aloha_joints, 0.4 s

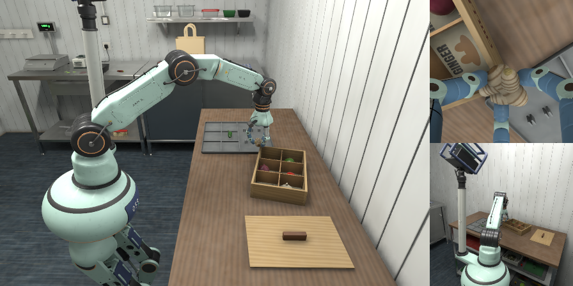R joints -22 48 60 -3 66 -88, 593 240 96, 0 -1 -100, -37 93 -1, 34, tips 0 -24 146, 23 13 146, -22 13 146. Torso joints 302. Base. Camera 410 -804 673, -1 87 -49, 100 1 -1
[-0.386, 0.836, 1.055, -0.053, 1.157, -1.539, 0.24, 0.000, -0.024, 0.146, 0.023, 0.013, 0.146, -0.022, 0.013, 0.146, 0.302, 0.000, 0.000, 0.000]

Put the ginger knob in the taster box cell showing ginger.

[-0.285, 0.954, 0.814, -0.044, 1.272, -1.704, 0.13, 0.000, -0.020, 0.145, 0.017, 0.010, 0.144, -0.017, 0.011, 0.144, 0.302, 0.000, 0.000, 0.000]
